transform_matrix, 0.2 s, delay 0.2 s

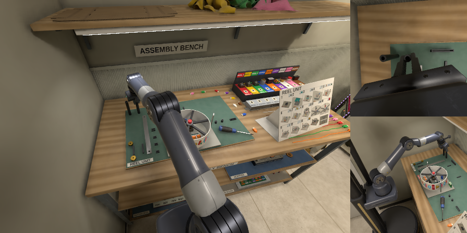R 785 197 114, 41 11 -91, 26 -97 0, 16. Base. Camera 22 134 688, 69 -18 -70, -25 -97 0
matrix: 0.874 0.260 0.410 0.785 0.236 -0.966 0.110 0.197 0.425 0.000 -0.905 0.114; gripper: 0.016
base: 0.000 0.000 0.000

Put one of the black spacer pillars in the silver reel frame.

matrix: 0.874 0.260 0.411 0.785 0.235 -0.966 0.111 0.197 0.426 0.000 -0.905 0.136; gripper: 0.008
